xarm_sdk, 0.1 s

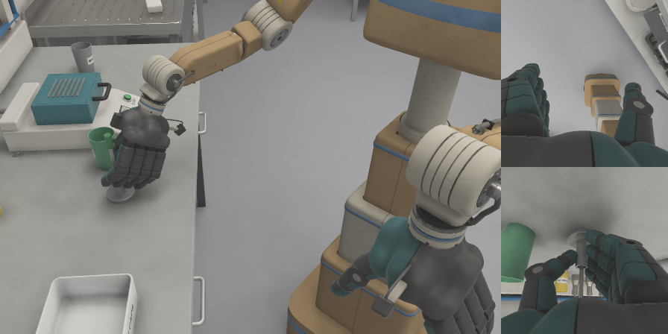R 613 -477 61, 51 -13 -85, 25 97 0, 13, tips 0 -27 179, 43 12 184, 14 12 184, -14 12 184, -43 12 184. L 653 241 221, 0 0 -100, 0 -100 0, 156, tips 0 97 180, 43 -93 183, 14 -93 183, -14 -93 183, -43 -93 183. Camera 1064 325 783, -59 -51 -63, -66 75 0
right.set_servo_cartesian([613.4, -476.8, 60.9, -179.7, 31.5, 165.7])
right.set_gripper_position(71)
right.move_thumb(0.0, -26.5, 179.2)
right.move_index(42.7, 12.4, 183.7)
right.move_middle(14.2, 12.3, 183.7)
right.move_ring(-14.2, 12.5, 183.7)
right.move_little(-42.7, 12.3, 183.7)
left.set_servo_cartesian([652.8, 241.0, 221.1, -179.9, 0.1, 0.0])
left.set_gripper_position(850)
left.move_thumb(0.0, 96.6, 180.2)
left.move_index(42.7, -93.4, 183.4)
left.move_middle(14.2, -93.4, 183.4)
left.move_ring(-14.2, -93.4, 183.4)
left.move_little(-42.7, -93.4, 183.4)

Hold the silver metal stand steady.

right.set_servo_cartesian([614.9, -476.1, 62.6, -179.7, 31.6, 165.7])
right.set_gripper_position(0)
right.move_thumb(0.0, -1.8, 169.6)
right.move_index(42.7, 1.0, 179.0)
right.move_middle(14.2, 0.9, 179.0)
right.move_ring(-14.2, 1.0, 179.0)
right.move_little(-42.7, 0.9, 179.0)
left.set_servo_cartesian([652.9, 241.0, 221.1, -179.9, 0.1, 0.0])
